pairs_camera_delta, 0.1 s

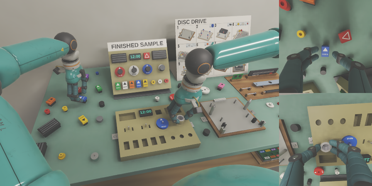R 153 89 596, -3 74 67, -98 11 -16, 22, tips 0 -20 145, 12 17 146, -12 19 147. L -252 8 700, -2 74 67, 21 -65 73, 35, tips 0 27 145, 12 -26 147, -12 -26 147. Base. Camera 1319, 1 -74 -67

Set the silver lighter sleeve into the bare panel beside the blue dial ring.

R: position x=+0 y=+4 z=+3 rotation rx=+0.0 ry=+0.0 rz=+0.0 grip=-15 thumb thumb_x=+0 thumb_y=+9 thumb_z=-3 index index_x=+0 index_y=-5 index_z=-2 middle middle_x=+0 middle_y=-7 middle_z=-3 | L: position x=+0 y=+4 z=+3 grip=-1 thumb thumb_x=+0 thumb_y=+0 thumb_z=+0 index index_x=+0 index_y=+0 index_z=+0 middle middle_x=+0 middle_y=+0 middle_z=+0 | base forward=+0 left=+0 turn_left=+0.0
